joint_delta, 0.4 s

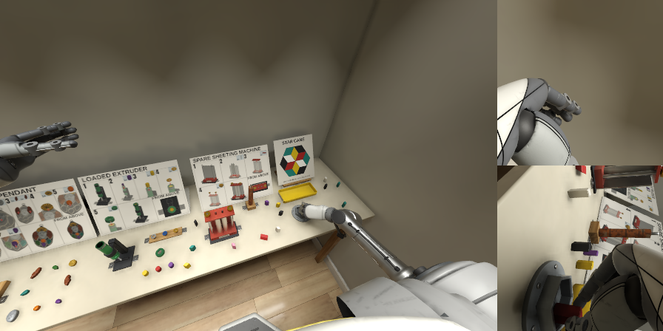R joints -13 39 -3 101 76 -31 -107, 516 -459 46, 73 -22 -65, 32 95 3, 2, tips 17 38 134, 17 65 135, 7 47 72, -11 44 65. L joints 10 66 -3 134 37 -32 133, 598 288 586, 44 -90 -1, -89 -44 12, 104, tips 9 10 133, 25 -112 135, 7 -113 135, -11 -113 131. Torso joints 914. Base. Camera 133 -25 800, 71 -23 -67, -30 -95 0

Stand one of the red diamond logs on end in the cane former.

R503499497489510503486498t500503499i500497499m500500500r500500500 B500500500
